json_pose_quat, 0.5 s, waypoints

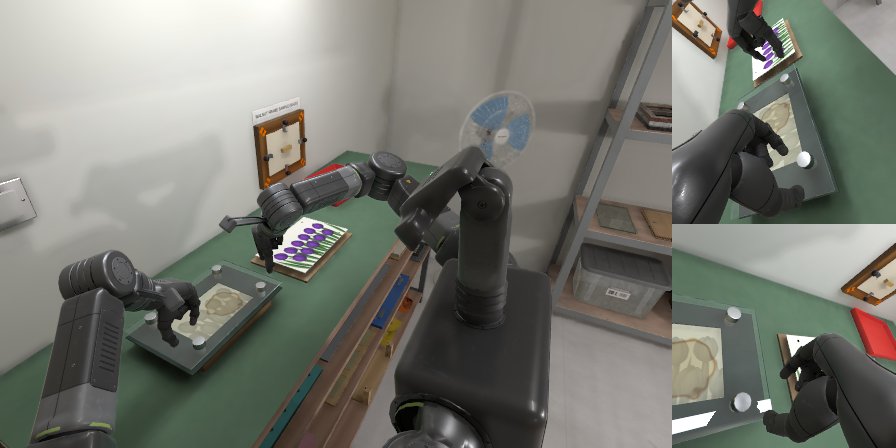R 533 -123 129, 0 0 -100, 81 -58 0, 26, tips 15 17 124, 16 73 126, 6 43 74, -10 40 66, -21 39 59. L 532 128 129, 0 0 -100, -19 98 0, 25, tips 15 -18 125, 15 -73 126, 6 -43 75, -10 -40 66, -21 -39 60. Base. Camera 45 434 652, 41 -77 -50, -88 -47 1
{"right": {"position": [0.533, -0.123, 0.129], "rotation": [0.002, -0.889, -0.458, 0.001], "gripper": 0.026, "thumb": [0.015, 0.017, 0.124], "index": [0.016, 0.073, 0.126], "middle": [0.006, 0.043, 0.074], "ring": [-0.010, 0.040, 0.066], "little": [-0.021, 0.039, 0.059]}, "left": {"position": [0.532, 0.128, 0.129], "rotation": [0.002, 0.095, -0.995, 0.000], "gripper": 0.025, "thumb": [0.015, -0.018, 0.125], "index": [0.015, -0.073, 0.126], "middle": [0.006, -0.043, 0.075], "ring": [-0.010, -0.040, 0.066], "little": [-0.021, -0.039, 0.060]}, "base": [0.000, 0.000, 0.000]}

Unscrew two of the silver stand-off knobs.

{"right": {"position": [0.533, -0.101, 0.104], "rotation": [0.000, -0.988, -0.158, 0.000], "gripper": 0.022, "thumb": [0.015, 0.021, 0.124], "index": [0.015, 0.072, 0.125], "ring": [-0.010, 0.040, 0.065], "little": [-0.021, 0.039, 0.060]}, "left": {"position": [0.532, 0.107, 0.103], "rotation": [0.001, -0.014, -1.000, 0.001], "gripper": 0.023, "thumb": [0.015, -0.022, 0.124], "index": [0.015, -0.072, 0.126], "ring": [-0.010, -0.040, 0.065]}}
